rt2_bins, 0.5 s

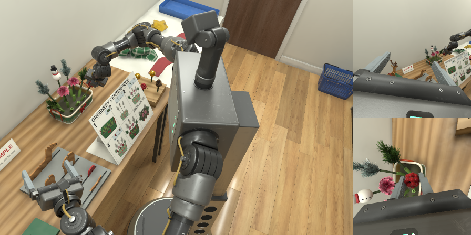R 519 -540 167, 36 -44 -82, -89 10 -44, 36. L 513 246 513, 57 -82 -7, -79 -53 -30, 110. Base. Camera 262 736 1295, -13 -68 -72, -99 5 14

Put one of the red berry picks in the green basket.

0 133 128 120 128 128 128 181 128 128 128 128 128 128 0 128 128 128
